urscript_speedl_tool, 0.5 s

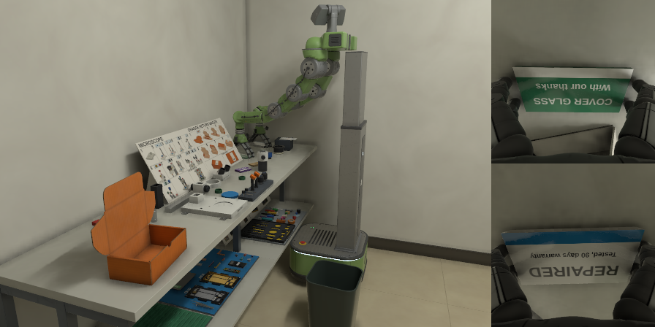R 93 596 2805, 0 100 0, 69 0 -72, 126, tips 18 -96 132, 18 95 133, -18 95 133, -18 -95 133. L -44 593 2482, 0 100 0, 77 0 -64, 126, tips 19 92 135, 18 -94 134, -18 -91 136, -18 92 136. Base. Camera 596, 0 25 97, 100 2 0

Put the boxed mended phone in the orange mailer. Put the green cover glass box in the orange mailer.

speedl(in_tool([0.000, 0.001, -0.001, 0.00, 0.00, 0.00]), a=5) # right
rq_move(0) # right
set_thumb([0.000, 0.016, 0.007]) # right
set_index([0.000, -0.025, 0.011]) # right
set_middle([0.000, -0.025, 0.012]) # right
set_ring([0.000, 0.019, 0.008]) # right
speedl(in_tool([0.000, 0.000, 0.000, 0.00, 0.00, 0.00]), a=5) # left
rq_move(0) # left
set_thumb([0.000, -0.009, 0.006]) # left
set_index([0.000, 0.021, 0.010]) # left
set_middle([0.000, 0.017, 0.009]) # left
set_ring([0.000, -0.016, 0.010]) # left
set_base([0.000, 0.000, 0.000])
